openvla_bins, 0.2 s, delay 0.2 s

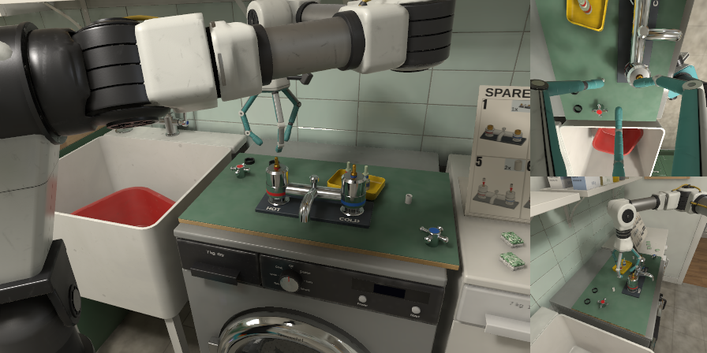R 24 -73 933, 6 88 47, -74 36 -57, 61, tips 0 -37 186, 32 18 186, -32 19 186. Base. Camera 1383, -6 -88 -48

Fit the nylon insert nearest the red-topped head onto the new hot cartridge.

130 149 152 126 108 116 89 128 128 128 128 128 128 128 128 128 128 128 128
